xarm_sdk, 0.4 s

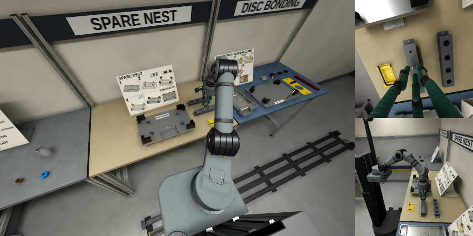R 607 -255 76, 0 0 -100, 83 56 0, 24. Base. Head -17 52. Camera 12 147 784, 59 -18 -78, -29 -96 0
arm.set_servo_cartesian([606.7, -254.6, 76.0, 179.9, -0.1, 124.4])
arm.set_gripper_position(158)
base.move(0.0, 0.0, 0.0)
head.move(-16.7, 51.6)

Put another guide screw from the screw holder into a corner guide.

arm.set_servo_cartesian([606.7, -254.8, 60.0, 179.9, -0.1, 124.4])
